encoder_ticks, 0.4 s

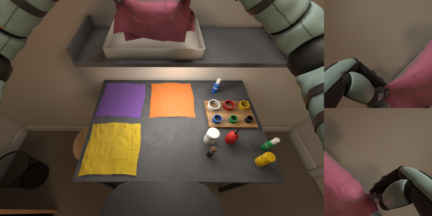R joints 86 35 -40 92 74 -116 95, 595 -65 525, 34 0 -94, 94 -1 34, 0, tips 16 40 102, 19 49 106, 7 43 105. L joints 82 43 -38 97 76 -112 89, 597 122 524, 34 0 -94, -94 0 -34, 0, tips 16 -32 104, 19 -42 106, 4 -35 102. Torso joints 313. Base. Head 0 52. Camera 100 0 691, 57 0 -82, 0 -100 0
3026,2443,1587,3098,2892,724,3125,0,16,40,102,19,49,106,7,43,105,2980,2541,1616,3148,2915,776,3060,0,16,-32,104,19,-42,106,4,-35,102,313,0,0,2048,2048,2636

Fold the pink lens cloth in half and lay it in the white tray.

2984,2433,1567,3083,2816,799,3091,0,17,62,90,16,26,95,4,33,99,2936,2526,1600,3133,2838,846,3028,0,17,-58,90,14,-19,92,4,-32,99,313,0,0,2048,2048,2636
